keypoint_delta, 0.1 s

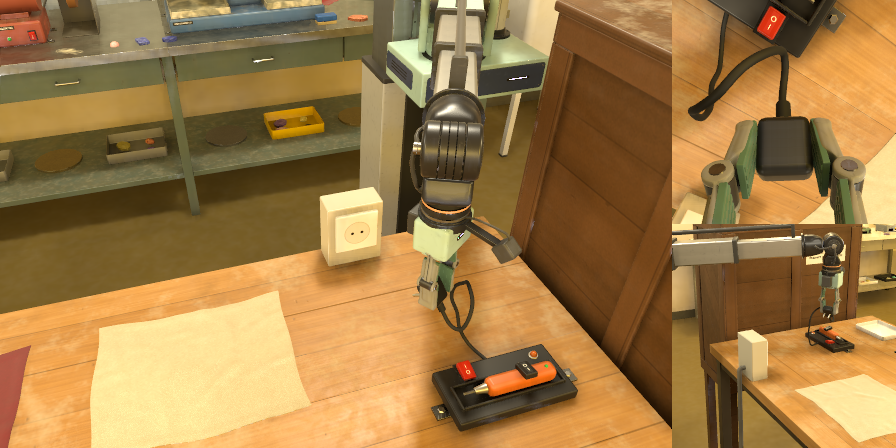R 142 575 609, 2 100 0, -62 1 -79, 35. Camera 750, 0 60 80, 100 1 0

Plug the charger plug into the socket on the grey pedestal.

R491513524458499493496498552
